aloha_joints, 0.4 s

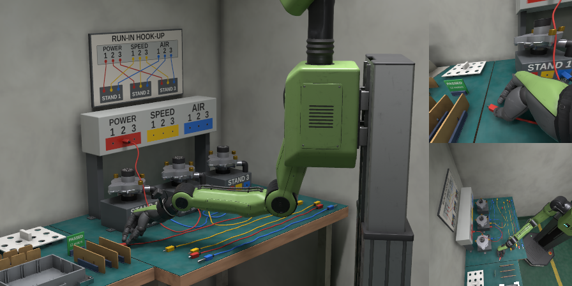R joints 8 11 86 -41 67, 604 -238 23, 51 40 -76, 65 -76 3, 3, tips 15 33 125, 16 59 125, 7 43 75, -10 40 66. Torso joints 714. Base. Camera 72 1637 733, 14 -97 -21, -99 -14 -1
[0.135, 0.192, 1.497, -0.711, 1.170, 0.03, 0.015, 0.033, 0.125, 0.016, 0.059, 0.125, 0.007, 0.043, 0.075, -0.010, 0.040, 0.066, 0.714, 0.000, 0.000, 0.000]

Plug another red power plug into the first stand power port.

[0.147, 0.185, 1.444, -0.678, 1.196, 0.03, 0.015, 0.033, 0.125, 0.016, 0.060, 0.125, 0.007, 0.043, 0.075, -0.010, 0.040, 0.066, 0.713, 0.000, 0.000, 0.000]
